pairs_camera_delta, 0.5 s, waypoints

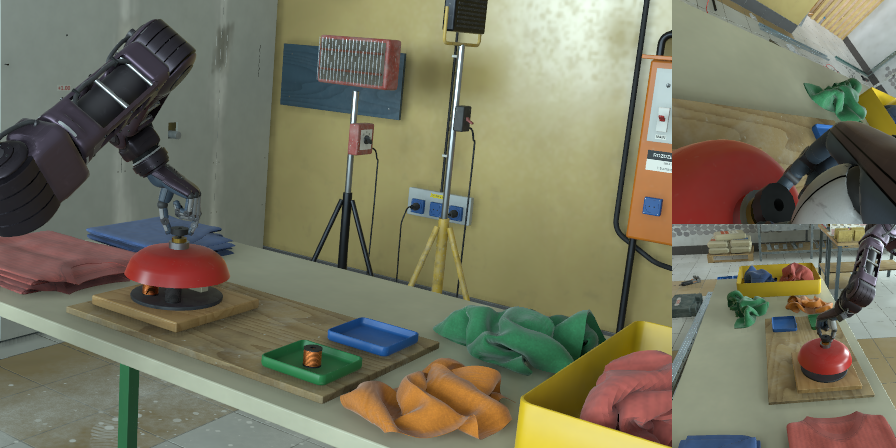R -275 8 1585, -7 98 20, 99 4 15, 15, tips 13 20 105, 12 57 105, 6 37 61, -8 34 54, -18 33 49. Base. Camera 505, 7 -98 -20

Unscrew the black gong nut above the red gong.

position x=+0 y=+0 z=-1 rotation rx=+4.8 ry=-65.2 rz=-13.3 grip=-14 thumb thumb_x=+1 thumb_y=+19 thumb_z=-6 index index_x=+3 index_y=-18 index_z=-6 middle middle_x=+0 middle_y=+0 middle_z=-6 ring ring_x=+0 ring_y=+0 ring_z=-3 little little_x=+1 little_y=+0 little_z=-4 | base forward=+0 left=+0 turn_left=+0.0
